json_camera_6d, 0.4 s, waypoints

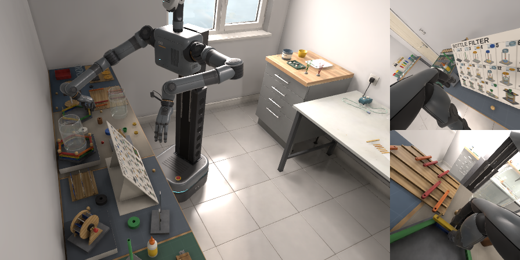R -741 -141 1943, -6 80 60, 92 -19 34, 4, tips 17 36 123, 24 57 125, 6 56 124, -14 43 57. L -169 11 1408, -5 79 60, 16 -59 79, 96, tips 17 13 122, 29 -106 123, 6 -107 125, -18 -107 121. Base. Camera 1143, 6 -79 -61
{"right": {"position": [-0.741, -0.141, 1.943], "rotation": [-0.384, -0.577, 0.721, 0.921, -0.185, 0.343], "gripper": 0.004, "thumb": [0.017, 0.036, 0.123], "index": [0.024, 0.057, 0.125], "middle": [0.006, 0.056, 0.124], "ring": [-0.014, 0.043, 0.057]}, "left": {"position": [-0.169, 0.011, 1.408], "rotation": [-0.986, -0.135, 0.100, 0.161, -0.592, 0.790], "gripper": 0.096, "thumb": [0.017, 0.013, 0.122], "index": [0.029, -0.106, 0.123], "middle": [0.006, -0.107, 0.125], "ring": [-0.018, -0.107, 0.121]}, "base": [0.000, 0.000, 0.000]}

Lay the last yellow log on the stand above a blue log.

{"right": {"position": [-0.741, -0.141, 1.943], "rotation": [-0.383, -0.577, 0.721, 0.921, -0.184, 0.342], "gripper": 0.007, "thumb": [0.017, 0.034, 0.123], "index": [0.024, 0.058, 0.125], "middle": [0.006, 0.058, 0.124], "ring": [-0.013, 0.043, 0.057]}, "left": {"position": [-0.170, 0.011, 1.408], "rotation": [-0.986, -0.134, 0.100, 0.161, -0.592, 0.790], "gripper": 0.096, "thumb": [0.017, 0.013, 0.122], "index": [0.029, -0.106, 0.123], "middle": [0.006, -0.107, 0.125], "ring": [-0.018, -0.107, 0.121]}, "base": [0.000, 0.000, 0.000]}
